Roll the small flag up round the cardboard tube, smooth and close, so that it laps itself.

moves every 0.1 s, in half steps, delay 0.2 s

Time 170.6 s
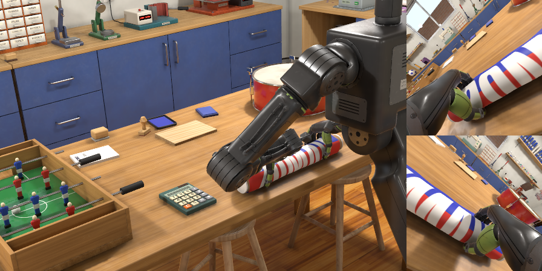C523 R580707692487598516438480576054t516511625i522579625m504580625r487580622l473579609e673656692 L528708649487598516561520423053t517491624i521424625m504423625r488421622l473422609e504655561

R498492509478502480500 L492492504476498482500
R498494509474502478500i499495500 L492494504473498479500e480482532
R498496509473500476500 L491496505472498478500
R498498509473500476500 L492498504470498477500
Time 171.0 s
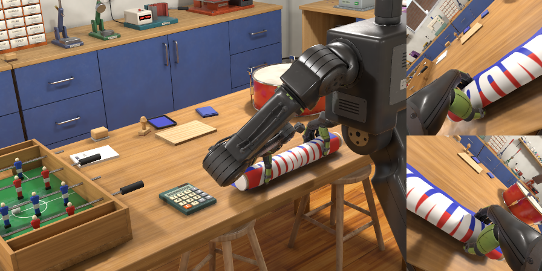C523 R580705692498600502437497578054t516511625i522579625m504580625r487580622l473579609e669654696 L528706649498600502562503422053t517491624i521424625m504423625r488421622l474421609e501653565

R500498510472502478500 L492498504470498477500
R501498508473502476500e466486521 L493498502472498478500
R499500507473502476500 L493498502473498479500
R501500506476500479500 L493498502475498480500
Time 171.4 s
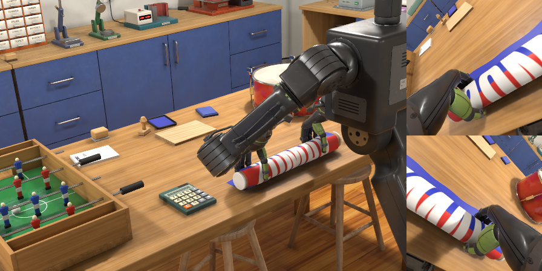C523 R580705693515597481439524575054t517511625i521580625m504580625r487580622l473579609e663652700 L528706650515597480560475424053t517491624i522424625m504423625r488421622l474421609e498650572

R501500506481500482500 L494498501478498483500
R502498504489502489500 L496498499487498490500
L497498498
hold
